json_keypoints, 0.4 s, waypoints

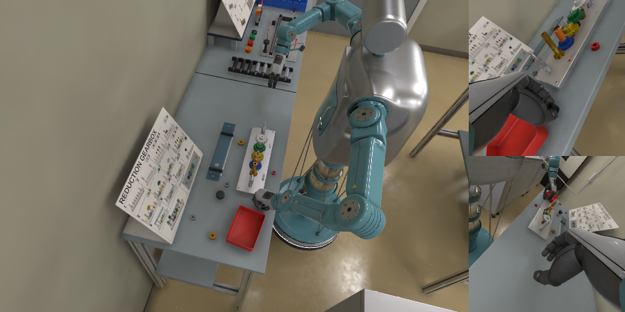R 351 -210 138, 0 0 -100, 18 98 0, 34, tips 15 22 124, 21 72 126, 4 71 125. L 289 372 21, 0 0 -100, -90 43 0, 9, tips 15 -32 124, 21 -59 126, 4 -53 125. Base. Camera 329 953 1180, 9 -56 -82, -97 -23 5
{"right": {"points": [350.9, -209.4, 258.1, 346.5, -236.4, 138.1, 356.2, -182.9, 138.1], "thumb": [15.2, 21.8, 124.4], "index": [20.8, 71.6, 125.7], "middle": [3.5, 70.8, 124.9]}, "left": {"points": [288.2, 372.0, 141.4, 275.3, 378.2, 21.3, 301.9, 365.7, 21.4], "thumb": [14.9, -31.9, 124.2], "index": [21.5, -59.2, 125.7], "middle": [3.7, -53.3, 124.6]}, "base": [0.0, 0.0, 0.000]}

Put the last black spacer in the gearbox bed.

{"right": {"points": [350.8, -209.5, 258.1, 346.5, -236.5, 138.2, 356.1, -183.0, 138.1], "thumb": [15.2, 22.0, 124.4], "index": [20.8, 71.8, 125.7]}, "left": {"points": [292.5, 362.5, 202.0, 284.0, 366.7, 82.0, 302.1, 358.2, 82.1], "thumb": [15.9, -35.9, 123.2], "index": [20.5, -55.2, 124.7], "middle": [3.7, -53.3, 124.5]}}
